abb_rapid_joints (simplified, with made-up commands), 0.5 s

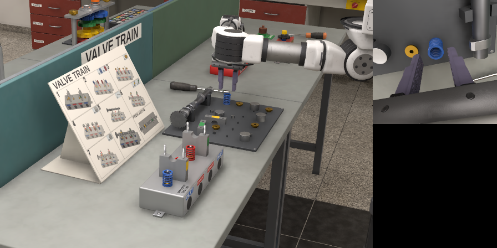R joints -20 93 94 99 -93 -85 12, 689 -261 935, -1 -1 -100, 100 -3 -1, 38. Torso joints 690. Base. Camera 146 1753 1671, 30 -87 -39, -94 -34 3
MoveAbsJ [-19.6,92.7,94.0,99.3,-92.6,-85.4,12.0], v10, fine, tool0;
g_MoveTo 37.6;
Set_torso [689.5];
Set_base [0.0,0.0,0.0];

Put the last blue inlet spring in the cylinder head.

MoveAbsJ [-19.1,92.1,94.7,99.0,-91.8,-84.6,11.9], v20, fine, tool0;
Set_base [-0.1,-0.2,0.0];
